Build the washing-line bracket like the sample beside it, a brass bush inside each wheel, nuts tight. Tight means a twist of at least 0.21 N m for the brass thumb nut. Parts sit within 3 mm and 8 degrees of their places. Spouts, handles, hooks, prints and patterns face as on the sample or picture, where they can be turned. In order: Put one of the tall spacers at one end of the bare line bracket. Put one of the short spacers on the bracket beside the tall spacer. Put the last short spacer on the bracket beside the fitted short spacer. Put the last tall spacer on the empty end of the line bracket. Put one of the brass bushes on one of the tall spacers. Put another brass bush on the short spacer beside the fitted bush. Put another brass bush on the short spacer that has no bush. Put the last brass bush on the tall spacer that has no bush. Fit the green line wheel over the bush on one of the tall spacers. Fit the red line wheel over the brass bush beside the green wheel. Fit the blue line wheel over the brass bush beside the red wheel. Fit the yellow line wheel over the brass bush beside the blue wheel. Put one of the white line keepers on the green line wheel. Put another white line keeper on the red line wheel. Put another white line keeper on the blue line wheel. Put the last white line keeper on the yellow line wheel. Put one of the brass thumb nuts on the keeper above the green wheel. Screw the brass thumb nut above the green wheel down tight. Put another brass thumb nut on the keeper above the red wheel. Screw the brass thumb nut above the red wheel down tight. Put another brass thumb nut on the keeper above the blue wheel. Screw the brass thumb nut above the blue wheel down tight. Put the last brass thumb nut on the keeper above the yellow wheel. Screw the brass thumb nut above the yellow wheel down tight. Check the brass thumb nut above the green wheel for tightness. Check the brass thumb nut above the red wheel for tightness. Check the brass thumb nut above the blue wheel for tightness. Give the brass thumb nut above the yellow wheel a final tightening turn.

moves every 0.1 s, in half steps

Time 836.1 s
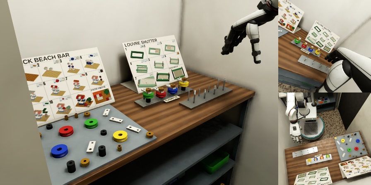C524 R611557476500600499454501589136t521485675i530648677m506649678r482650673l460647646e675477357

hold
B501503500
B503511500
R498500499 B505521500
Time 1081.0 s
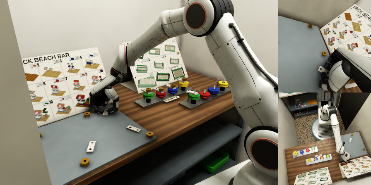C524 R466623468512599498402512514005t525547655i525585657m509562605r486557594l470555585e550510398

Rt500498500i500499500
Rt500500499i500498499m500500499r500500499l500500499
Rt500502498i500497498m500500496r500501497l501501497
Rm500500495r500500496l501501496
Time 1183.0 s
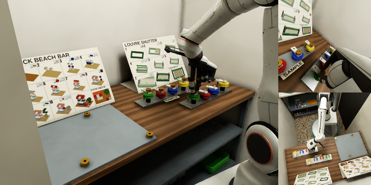C524 R572603491501600500566499575010t522543677i522586679m510563599r486559588l469558580e580491375

Rt500495500i500504500
Rt496497500i504503500
Rt489501500i511499500
Rt484506500i516495500
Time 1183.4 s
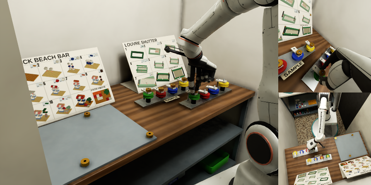C524 R572603491501600500566499575016t517539677i527590679m510563599r486559588l469558580e580491375

Rt485509499i514492499
Rt493509499i506492499
Rt502510499i498490498
Rt508511499i494489498
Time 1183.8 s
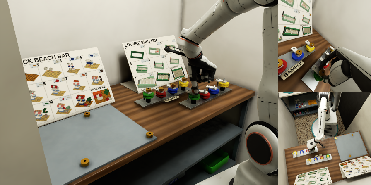C524 R572603491501600500566499575000t504550676i539580678m510563599r486559588l469558580e580491375

Rt510507500
Ri495493498
Rt510505499i495493497
Rt510506499i494493497
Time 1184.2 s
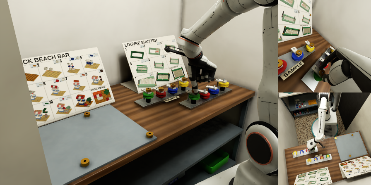C524 R572603492501600500566499575001t507549677i536580679m510563599r486559588l469558580e580491375

Rt512506498i494493496
Rt512507497i493493496
Rt513508497i493492496
Rt512509497i493491497
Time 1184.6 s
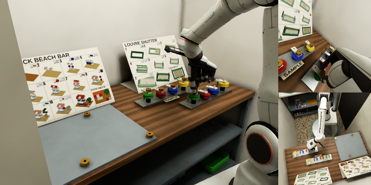C524 R572603491501600500566499575008t514545676i528585678m510563599r486559588l469558580e580491375

Rt511511497
Rt506500500i497500500
Rt503498500i498502500
Rt502496500i499504500
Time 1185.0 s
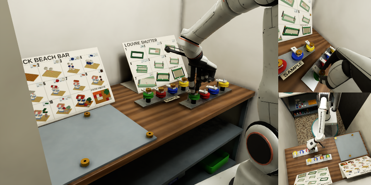C524 R572603491501600500566499575012t521542677i522587679m510563599r486559588l469558580e580491375

Rt499497499i502503499
Rt492500500i509501500
Rt485504500i514497500
Rt483508500i515493500
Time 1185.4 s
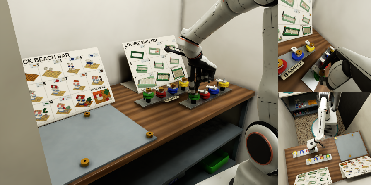C524 R572603491501600500566499575014t513540677i531589679m510563599r486559588l469558580e580491375

Rt489509499i509491499
Rt499510499i502491499
Rt507511499i496489498
Rt509511499i494489497
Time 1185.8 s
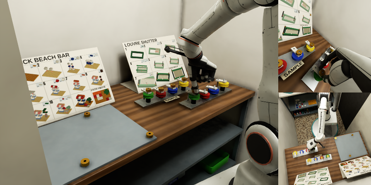C524 R572603491501600500566499575000t505550676i539579678m509563599r486559588l469558580e580491375

Rt510507500i495492498
Rt510506499i495492497
Rt511506499i494492497
Rt512506498i493493496
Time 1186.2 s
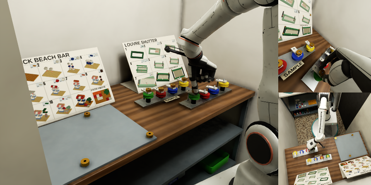C524 R572603491501600500566499575002t507549676i536581679m510563599r486559588l469558580e580491375

Rt513506498i492493496
Rt514508497i493492496
Rt513509497i493490496
Rt511510497i495489496
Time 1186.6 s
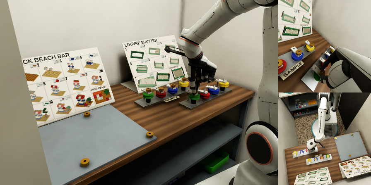C524 R572603491501600500566499575009t517544676i527586679m509563599r486559588l469558580e580491375

Rt509511497
Rt503499500i498501500
Rt501496500i499504500
Rt500495500i500504500
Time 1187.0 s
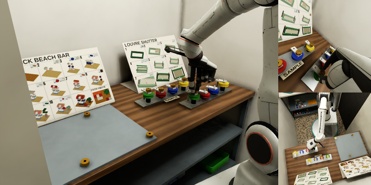C524 R572603491501600500566499575012t521542676i522588678m510563599r486559588l469558580e580491375

R500500500t495498500i506502500
Rt488502500i512498500
Rt483507500i515494500
R501498498t486508500i513492500
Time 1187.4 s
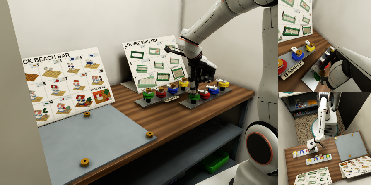C524 R572603492501600500566499575012t510542677i534587678m510563599r486559588l469558580e580491375

Rt495509499i505492499
Rt504510499i498490498
Rt509511499i494488497
Rt510507500i495492498
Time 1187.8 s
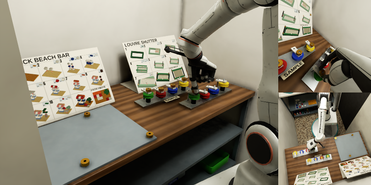C524 R572603491501600500566499575000t506551676i539578678m510563599r486559588l469558580e580491375

Ri495493498
Rt510506499i495494497
Rt511506498i494494497
Rt512506498i493493497
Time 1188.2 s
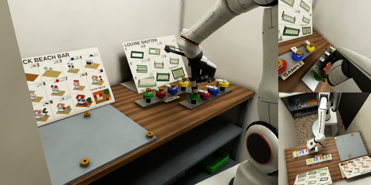C524 R572603491501600500566499575002t509549677i535581678m510563599r486559588l469558580e580491375

Rt512507497i492493496
Rt513508497i493492496
Rt512509497i494491496
Rt511510497i496490497
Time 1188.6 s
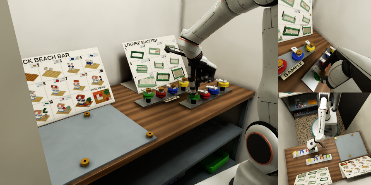C524 R572603492501600500566499575009t516544676i526585678m510563599r486559588l469558580e580491375

Rt506499500i496501500
Rt504497500i498503500
Rt502496500i499505500
Rt498497500i503503500
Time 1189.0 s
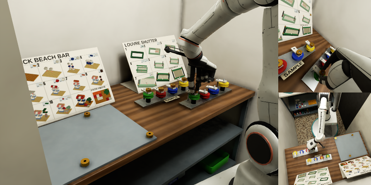C524 R572603491501600500566499575014t522541676i522588678m510563599r486559588l469558580e580491375

Rt490500500i509500500
Rt484505500i515495500
Rt484508500i515492500
Rt491509500i508492500
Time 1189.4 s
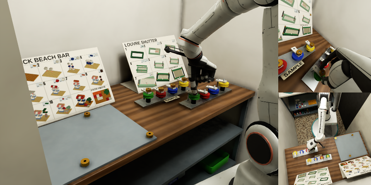C524 R572603491501600500566499575009t506544676i538585679m510563599r486559588l469558580e580491375

Rt501510499i500491498
Rt508511499i495489497
Rt509510499i494489497
Rt509506500i495492498
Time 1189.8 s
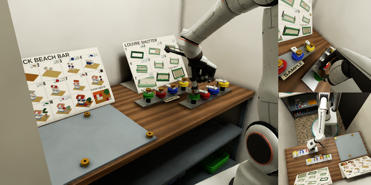C524 R572603492501600500566499575000t506551676i538578678m509563599r486559588l469558580e580491375

Rt510505499i495493497
Rt511505499i494494497
Rt512505498i493494497
Rt514506498i493493497
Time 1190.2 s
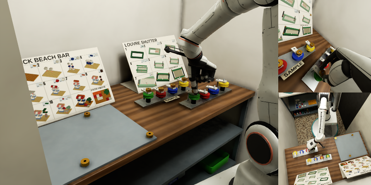C524 R572603492501600500565499576002t508549676i533581678m510563599r486559588l469558580e580491375

Rt514507498i493493497
Rt515508498i494492497
Rt515509497i495491496
hold
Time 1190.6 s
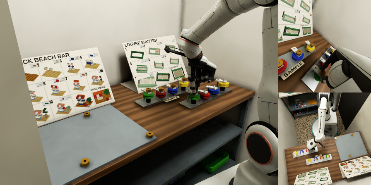C524 R572603492501600500565499576008t515545676i525585679m510563599r486559588l469558580e580491375

Rt508507498i498492497
Rt506500500i499500499
Rt506495500i499505500
hold
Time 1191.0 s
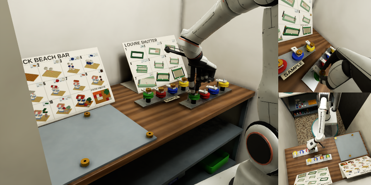C524 R572603491501600500565499576013t520542676i523588678m510563599r486559588l469558580e580491375

Rt502497500
hold
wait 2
Rt499501500i499501500m500500503r500499502l500499501
Rt499502501i499502500m499498506r500500503l501498504
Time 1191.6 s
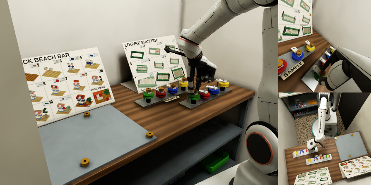C524 R572603491501600500566499575017t522539676i522590678m510563600r486558588l469558580e580491375

Rr500500503l501498504
R501492498i500502500m499500503r500500503
R501476498m500500501
R490462489500498500500t500496500i500504500m500500501r500499502
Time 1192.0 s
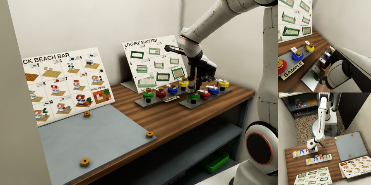C524 R572601491501600500566499575016t521540677i522593678m509562605r486558592l470556584e580491374

R469460467500490500500i499504500
R447468447500484500500
R435484433500480500500
R427496427499478502500
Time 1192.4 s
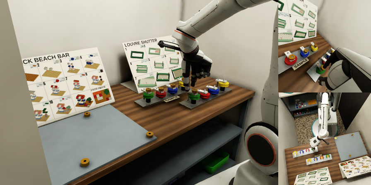C524 R562594481502600501557498582021t521536677i521596678m509562606r486557593l470556584e582489363

R425500426499476502500
R423500426497476501500
R425500426497476501500
R423502426497476503500
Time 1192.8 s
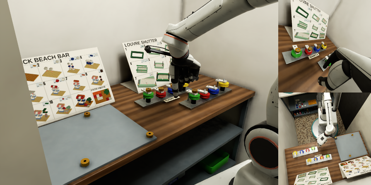C524 R545594466502600502542498591022t521536677i521597678m509562606r486557593l470556584e586488353

R423502426497476503500
R423500426497476503500
R425500426497476503500
R425500426497476503500
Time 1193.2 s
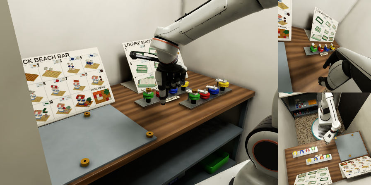C524 R529594450501600502525498597022t521536677i521597678m509562606r486557593l470556584e591488348

R423502426497476503500
R423500426497476503500
R427500427497476501500
R426500429497476501500
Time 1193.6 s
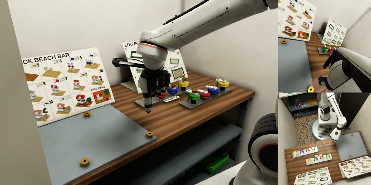C524 R512594434501600502508498600022t521536677i521597678m509562606r486557593l470556584e594488348

R423502426497476503500
R423500426495476502500
R424500428495476502500
R424500428497474503500
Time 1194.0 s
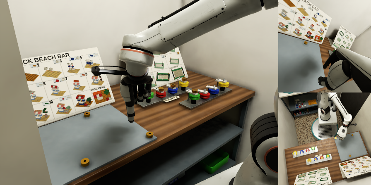C524 R495594417501600501490499599022t521536677i521597678m509562606r486557593l470556584e591488351

R425502426497476503500
R425504426497476503500
R424512428497476501500
R424518428497476501500i500501500
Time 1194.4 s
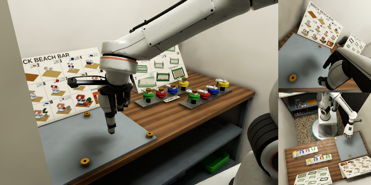C524 R479596402501600501472499596022t521536677i521597678m509562606r486557593l470556584e585488353

R428528430497476503500
R436542437497476503500
R448558449497482503500
R465562465497488503500
